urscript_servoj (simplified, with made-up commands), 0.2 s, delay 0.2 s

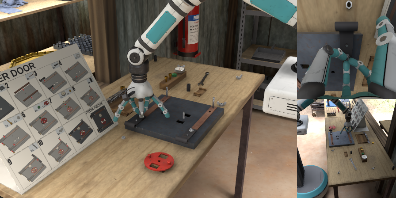R joints -14 52 87 0 41 67, 640 146 46, 0 0 -100, 60 -80 0, 9, tips 0 -12 133, 101 -33 138, 8 10 133, -7 10 133, -102 -33 138. Torso joints 788. Base. Camera -25 1143 704, 48 -76 -44, -85 -52 -3
servoj([-0.2442, 0.9143, 1.5166, 0.0029, 0.7115, 1.1746])
rq_move(241)
set_thumb([0.000, -0.012, 0.133])
set_index([0.101, -0.033, 0.138])
set_middle([0.008, 0.010, 0.133])
set_ring([-0.007, 0.010, 0.133])
set_little([-0.102, -0.033, 0.138])
set_torso([0.788])
set_base([0.000, 0.000, 0.0000])

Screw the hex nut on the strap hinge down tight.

servoj([-0.2445, 0.9149, 1.5193, 0.0038, 0.7029, 0.4559])
rq_move(230)
set_thumb([0.000, -0.016, 0.133])
set_index([0.101, -0.032, 0.138])
set_middle([0.010, 0.014, 0.133])
set_ring([-0.010, 0.014, 0.133])
set_little([-0.101, -0.033, 0.138])
set_base([0.000, 0.000, -0.0001])
